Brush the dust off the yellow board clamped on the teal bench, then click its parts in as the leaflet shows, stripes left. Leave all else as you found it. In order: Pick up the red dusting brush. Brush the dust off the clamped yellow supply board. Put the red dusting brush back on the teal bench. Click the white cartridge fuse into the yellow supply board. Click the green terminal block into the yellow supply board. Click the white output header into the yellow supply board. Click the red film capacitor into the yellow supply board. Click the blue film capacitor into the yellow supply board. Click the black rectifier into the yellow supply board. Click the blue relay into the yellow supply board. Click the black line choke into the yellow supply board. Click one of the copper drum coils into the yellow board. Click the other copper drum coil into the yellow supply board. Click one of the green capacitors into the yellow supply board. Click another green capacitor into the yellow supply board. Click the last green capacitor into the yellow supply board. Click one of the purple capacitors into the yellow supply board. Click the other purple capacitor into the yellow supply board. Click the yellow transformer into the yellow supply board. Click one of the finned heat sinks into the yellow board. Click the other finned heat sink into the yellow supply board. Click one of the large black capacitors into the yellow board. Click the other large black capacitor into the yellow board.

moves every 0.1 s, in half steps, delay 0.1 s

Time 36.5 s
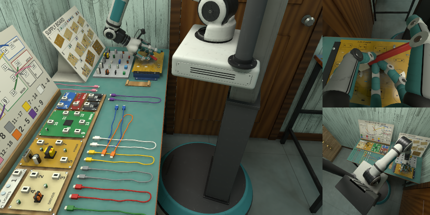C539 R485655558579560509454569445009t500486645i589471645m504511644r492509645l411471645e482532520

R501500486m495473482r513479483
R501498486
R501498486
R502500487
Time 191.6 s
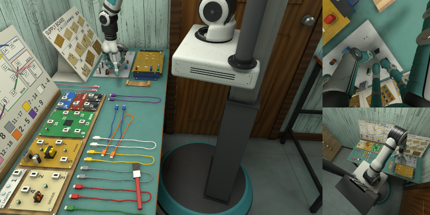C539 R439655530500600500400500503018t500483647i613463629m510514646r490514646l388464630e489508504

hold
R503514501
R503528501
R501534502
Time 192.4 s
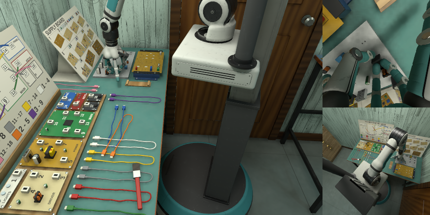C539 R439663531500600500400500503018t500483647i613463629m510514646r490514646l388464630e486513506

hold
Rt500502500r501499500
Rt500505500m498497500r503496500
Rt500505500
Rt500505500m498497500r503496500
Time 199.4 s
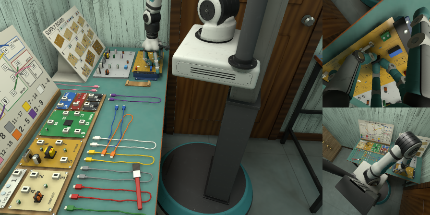C539 R489658544500600500400500502012t500488646i600468640m510512645r492511646l400467640e511500519

Ri506498495m499500501l491497493
R503488501t500498501i507498495m498499501
R501478502t500499500i508497493l496499496
R502474499i507497493l496499496
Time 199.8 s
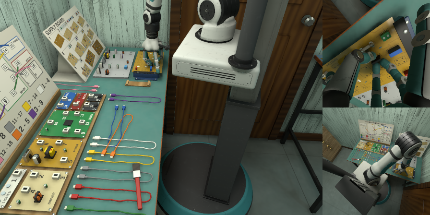C539 R489657545500600500400500502013t500486647i606466635m509512647r492512646l393465634e512498518

R502476499i506498495r500500501l495498495
R502484499
hold
Rl498500499
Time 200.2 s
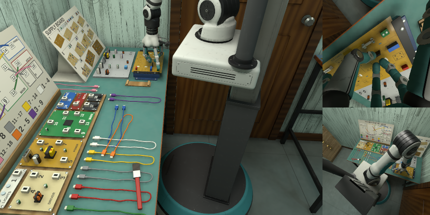C539 R489653544500600500400500502013t500486647i613463629m508512647r491512647l389463630e513496516

hold
R497498499t500498500m501502500r499501500
R479500501t500494500m503504500r497504500
R453502500m504505500
R418504503r497504500
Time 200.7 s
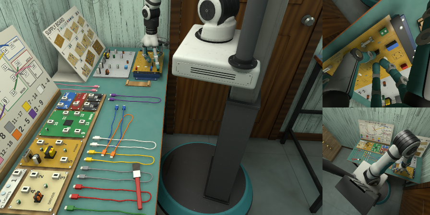C539 R485653545500600500400500502019t500482647i613463629m510514647r490514647l387464629e511497516

R390506503500502500500
R378506503
R385506504501502502500
R413504503
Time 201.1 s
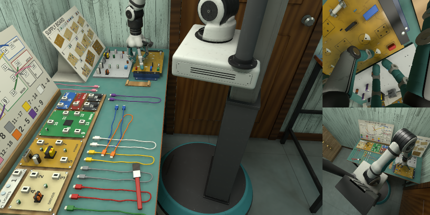C539 R461655545501600500400501503025t500480647i613463629m512517647r488517647l387464629e499504514

R444502501
R475500501
hold
hold
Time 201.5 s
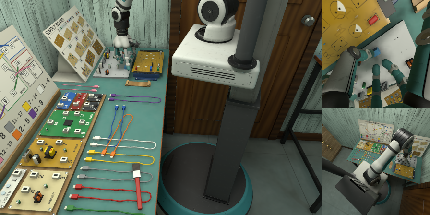C539 R451655546500600500400500504025t500480647i613463629m512517647r488517647l387464629e496507513

hold
R502498499
hold
hold
R502502499
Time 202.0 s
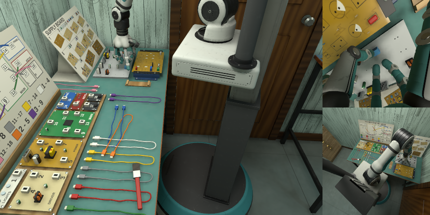C539 R451655546500600500400500504025t500480647i613463629m512517647r488517647l387464629e496507513

R503514501
R503530501
R503536501
R502534499
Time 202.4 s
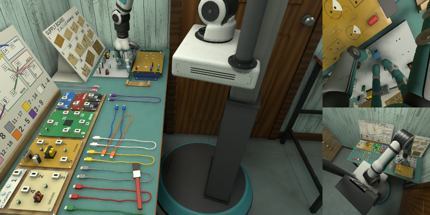C539 R451661546500600500400500504025t500480647i613463629m512517647r488517647l387464629e493511515

R500520500
hold
hold
hold
Rt500502500m499498500r501498500
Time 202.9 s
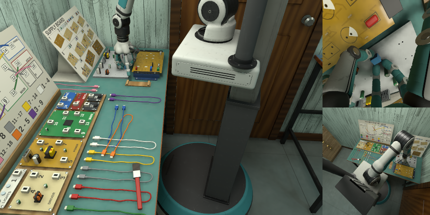C539 R451664546500600500400500504025t500480647i613463629m512517647r488517647l387464629e492513516

Rt500505500m497496500r503495500
Rt500505500m497496500
Rt500505500m497496500r504495500
Rt500501500m496495500
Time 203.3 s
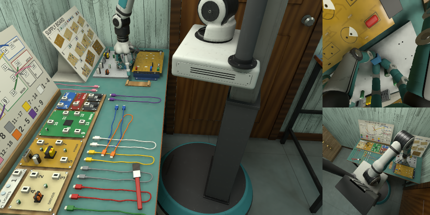C539 R451664546500600500400500504017t500484647i613463629m510514647r490513648l387464629e492513516

Rt500505497m497496497r503496497
Rt500514491i497501503m493490492r507489492l503501502
Rt500522485i494502505m490485487r511484487l506502505
R503496501t500523484i494502505m490484488r510483487l506502505
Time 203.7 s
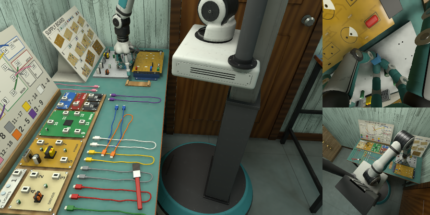C539 R451664546500600500400500504012t500486646i610464632m507511645r493511646l390465632e492513516

R503480501t500522485i494502505m492485489r509483488l506502505
R503464501i494502505m493485491l506502505
R509454504i494502505l506502504
R522452510i494502504r508483489l506502504
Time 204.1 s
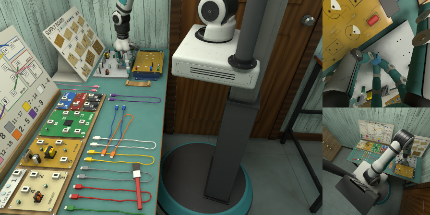C539 R451657546500600501400500504011t500486646i603467638m507511645r493511646l397467638e495508514

R552462525m493484490l507502504
R580476540500502500500i497501502l507502504
R600488549i495502503l507502504
R608496554500502500500m494484490r507482489l507502503
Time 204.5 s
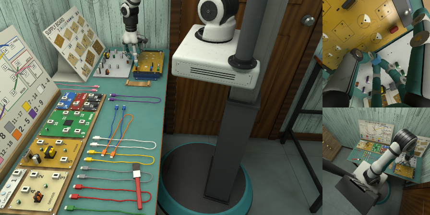C539 R467652554499600500400499505011t500486646i598468641m507511645r493511646l405469642e505502517

R610500555499502498500
R608500554i497501501r507482488l503501502
R600506549
R586514542502502499500i497501501m495483489r506482488
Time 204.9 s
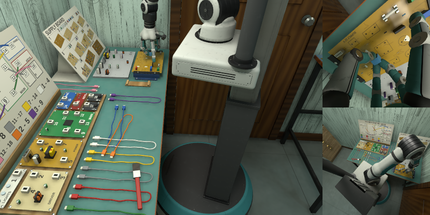C539 R490652566499600500400499505011t500486646i593470644m507511645r493511646l410471645e517500525

R559524528i496501502
R532528514
R512518504
R503504501500500500500m496483491r506482489
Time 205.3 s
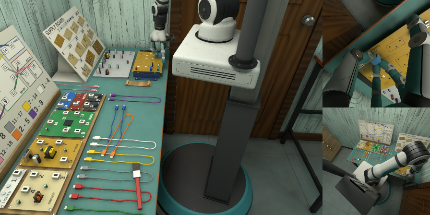C539 R498658570500600500400500506011t500486646i589471645m507511645r493511646l410471645e520503530

hold
hold
Rm496483490r505481489
hold
hold
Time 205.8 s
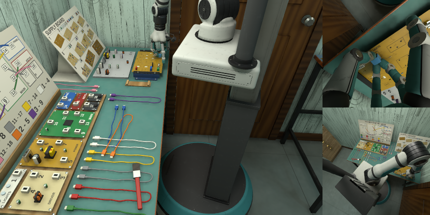C539 R498657570500600500400500506011t500486646i589471645m507511645r493511646l410471645e520504530

R501500497500498500500
R501500497500496500500
R500502500m497482490r504481488
R500502500
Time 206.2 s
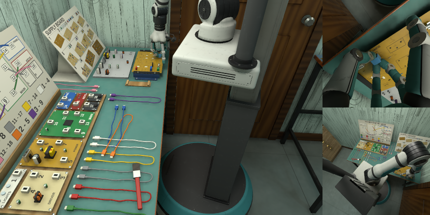C539 R498658570500600500400500504011t500486646i589471645m507511645r493511646l410471645e520504531

R502504499
hold
R502502499m498483490r503481489
hold
